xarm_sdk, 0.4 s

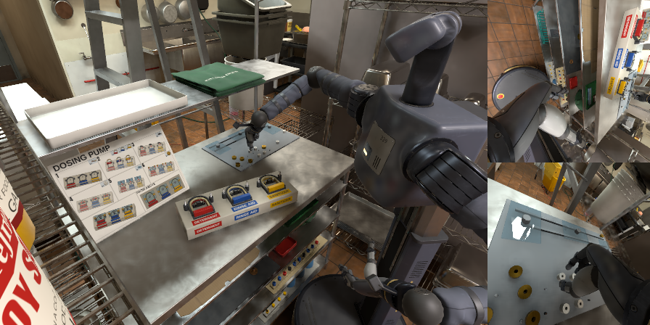R 441 -561 45, 0 0 -100, 19 -98 0, 13, tips 16 27 125, 16 67 126, 6 43 75, -10 40 66, -21 39 60. L 193 176 102, -13 -99 -5, -51 3 86, 96, tips 15 12 123, 21 -106 124, 4 -106 125, -13 -107 122, -28 -104 102. Base. Camera 531 671 771, -4 -83 -56, -100 6 -1
right.set_servo_cartesian([440.8, -561.1, 45.0, 180.0, -0.1, 10.9])
right.set_gripper_position(116)
right.move_thumb(15.5, 26.9, 124.7)
right.move_index(15.6, 66.5, 125.7)
right.move_middle(6.2, 43.4, 74.5)
right.move_ring(-9.9, 40.2, 65.7)
right.move_little(-20.8, 39.3, 59.6)
left.set_servo_cartesian([193.0, 175.6, 101.7, 93.4, -30.7, -9.5])
left.set_gripper_position(850)
left.move_thumb(15.1, 12.0, 123.1)
left.move_index(21.1, -105.7, 124.2)
left.move_middle(4.0, -106.2, 125.3)
left.move_ring(-12.5, -106.9, 121.5)
left.move_little(-28.1, -104.4, 102.2)
base.move(0.0, 0.0, 0.0)

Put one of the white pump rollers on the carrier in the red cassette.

right.set_servo_cartesian([440.9, -561.2, 27.0, 180.3, 0.1, 11.2])
right.set_gripper_position(115)
right.move_thumb(15.4, 27.1, 124.7)
right.move_index(15.5, 66.6, 125.7)
right.move_middle(6.1, 43.3, 75.0)
right.move_little(-20.5, 39.3, 59.7)
left.set_servo_cartesian([193.4, 175.6, 101.5, 93.4, -30.7, -9.5])
base.move(0.0, -0.1, 0.0)
